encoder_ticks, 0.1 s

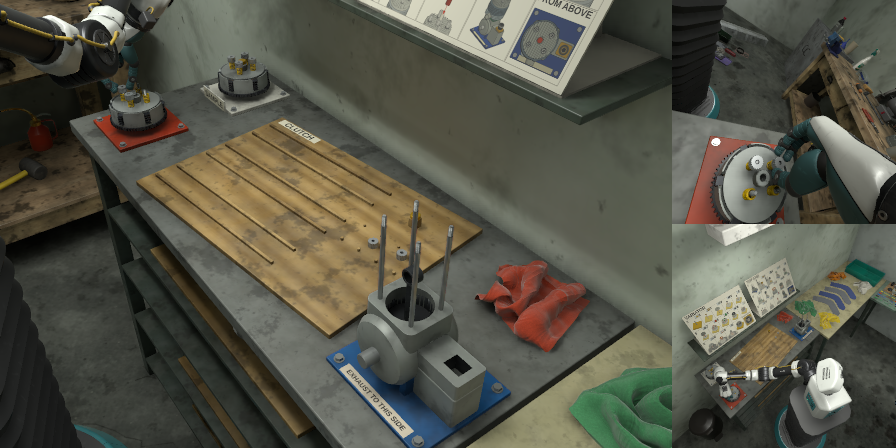R joints 44 24 58 56 -107 -91, 520 -343 101, 0 0 -100, 4 100 0, 16, tips 15 31 124, 24 62 125, 6 62 125, -10 40 66, -21 39 59. Torso joints 449. Base. Camera -883 -508 759, 77 -17 -61, -21 -98 0
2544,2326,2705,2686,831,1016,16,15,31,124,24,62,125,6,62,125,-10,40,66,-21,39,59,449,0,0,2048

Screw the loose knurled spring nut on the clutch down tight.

2469,2355,2819,2728,906,1178,10,15,33,124,24,60,125,6,59,125,-10,40,66,-21,39,59,449,0,0,2048
